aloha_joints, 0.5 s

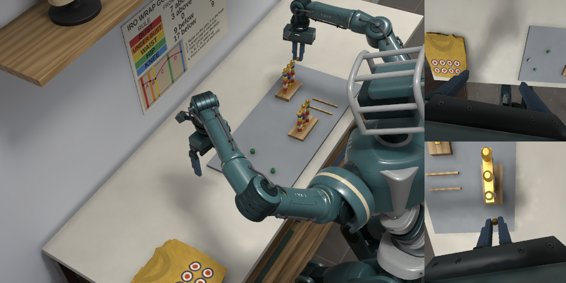R joints 111 32 -121 45 -56 90 78, 599 -332 922, -4 13 -99, 94 33 1, 13. L joints -14 130 34 95 131 -99 26, 390 342 1087, 0 0 -100, 0 -100 0, 110. Torso joints 264. Base. Camera -439 1055 2289, 52 -46 -72, -73 -68 -10
[-0.253, 2.275, 0.597, 1.664, 2.279, -1.719, 0.455, 1.00, 1.933, 0.565, -2.118, 0.787, -0.983, 1.574, 1.361, 0.12, 0.264, 0.000, 0.000, 0.000]

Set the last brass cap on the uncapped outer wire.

[-0.253, 2.275, 0.597, 1.665, 2.279, -1.720, 0.456, 1.00, 2.003, 0.542, -2.072, 0.796, -1.004, 1.701, 1.099, 0.00, 0.264, 0.000, 0.000, 0.000]
